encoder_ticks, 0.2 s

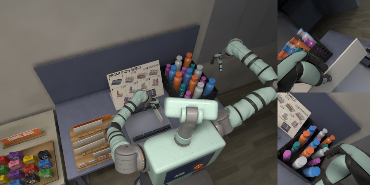R joints 55 109 -45 99 131 -87 43, 397 -483 436, -24 7 -97, 97 -8 -24, 81, tips 13 -10 103, 18 89 104, 3 90 105. L joints 53 12 -53 73 95 -72 -19, 428 -100 144, -5 -7 -100, 2 100 -7, 0, tips 13 -33 105, 20 -46 105, 6 -46 106. Torso joints 371. Base. Camera -278 297 1348, 58 -22 -79, -37 -93 -1
2679,3286,1539,3172,3542,1054,2532,81,13,-10,103,18,89,104,3,90,105,2652,2190,1448,2875,3134,1225,1834,0,13,-33,105,20,-46,105,6,-46,106,371,0,0,2048

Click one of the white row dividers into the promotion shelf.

2680,3286,1539,3173,3542,1054,2533,81,13,-10,103,18,89,104,3,90,105,2686,2108,1440,2780,3111,1252,1820,0,14,-43,101,19,-42,104,5,-41,103,371,0,0,2048
